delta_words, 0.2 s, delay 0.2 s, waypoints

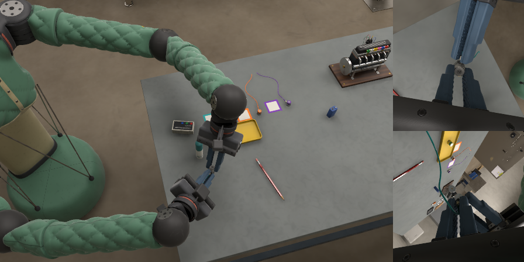R 3 878 409, 43 40 81, -63 -51 58, 6. L 19 873 439, -18 91 -37, -90 0 45, 14. Camera 1108, -3 84 54, 100 3 0

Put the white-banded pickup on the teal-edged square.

R near 1 tipaway 2 cw 2 tipleft 4 open 8 L right 0 tipaway 0 close 14
